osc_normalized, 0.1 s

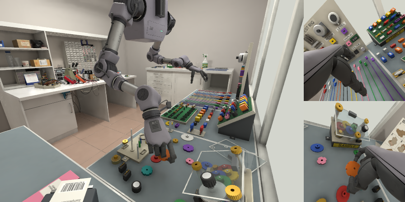R 395 -473 57, 6 7 -100, 75 -66 0, 30, tips 15 16 110, 24 77 110, 5 44 63, -12 42 56, -28 39 51. L 290 320 189, 24 0 -97, -97 0 -24, 96, tips 15 12 123, 26 -105 124, 5 -106 125, -16 -106 122, -40 -102 103. Base. Camera 576 -824 391, -52 80 -31, 84 54 -1

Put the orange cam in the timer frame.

[-0.077, -0.001, 0.024, 0.000, -0.001, -0.063, 0.69, 0.000, 0.000, 0.000, 0.000, 0.000, 0.000, 0.000, 0.000, 0.000, 0.000, 0.000, 0.000, 0.000, 0.000, 0.000, 0.000, 0.000, 0.000, 0.000, 0.000, 0.000, -1.00, 0.000, 0.000, 0.000, 0.000, 0.000, 0.000, 0.000, 0.000, 0.000, 0.000, 0.000, 0.000, 0.000, 0.000, 0.000, 0.000, 0.000, 0.000]
